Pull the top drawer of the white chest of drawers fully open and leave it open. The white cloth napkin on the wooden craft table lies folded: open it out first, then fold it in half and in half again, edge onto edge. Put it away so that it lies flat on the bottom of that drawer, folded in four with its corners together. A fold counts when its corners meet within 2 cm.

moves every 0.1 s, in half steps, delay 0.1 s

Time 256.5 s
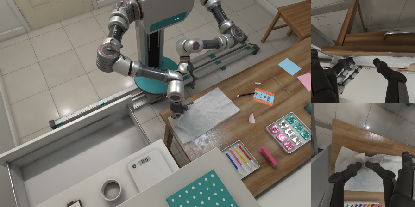C560 R537770386517599499561490578014t500484644i523595635m500516645r477595635e450693418 L553766428511574434597507525050t500535645i523397629m500467647r477398629e623736499

Rt500497501m500502501 L573492506529492517500
Rt500502500m500498500 L565494494529492515500
Rt500510497i500498502m500486496r500498502 L561496486529492515500
Rt500519494i500494505m500474490r500495505 L560498484529492517500
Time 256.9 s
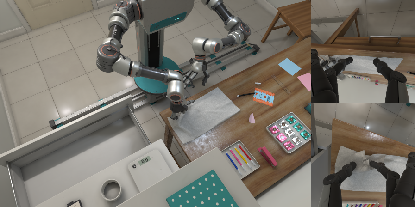C560 R537770386517599499561490578032t500474645i523602630m500524647r477603629e450692418 L569764431504587452594514532050t500535645i523397629m500467647r477398629e633735505

Rt500517494m500477491r500494505 L558500483529492517500
Rt500509498i500494505m500490497r500493506 L553500484525494514500
Rt500503501i500494505m500501503r500494505 L547500485523494514500
Rt500501501i500493505m500504503r500494505 L543500486520494511500
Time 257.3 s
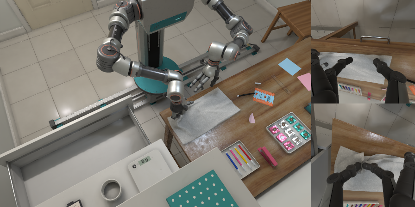C560 R537770386517599499561490578000t500487641i523596634m500505640r477597634e450692418 L581764428494596471590518540050t500535645i523397629m500467647r477398629e635734506

Rt500500501i500493505m500505503r500495504 L536500488516496510500
Rt500499501i500498502m500504502r500498501 L527500490513496507500
R500498500i500499500m500503502r500501499 L522500493511496505500
R500496500t500498502i500503498m500503502r500504497
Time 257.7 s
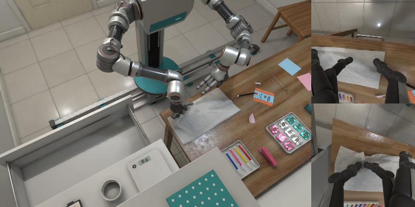C560 R537770386517599499561490578004t500487643i523590639m500509644r477591639e450692418 L589764426487598484587520546050t500535645i523397629m500467647r477398629e634732505

R500496500i500506496r500507495
R500496502i500509493m500502501r500508494 L500500500500500500500
R500494500i500508494r500507495
R500482500504504501500r500505496
